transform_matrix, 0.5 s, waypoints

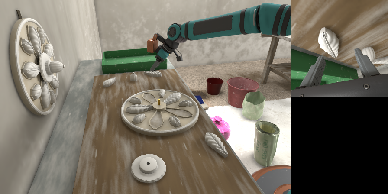R 682 -550 72, 51 -20 -84, 37 93 0, 61. Camera 700 495 488, 3 -86 -50, -100 -2 -4
matrix: -0.774 0.374 0.510 0.682 0.314 0.927 -0.204 -0.550 -0.549 0.003 -0.836 0.072; gripper: 0.061

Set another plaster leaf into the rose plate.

matrix: -0.765 0.391 0.512 0.684 0.327 0.920 -0.215 -0.572 -0.555 0.003 -0.832 0.066
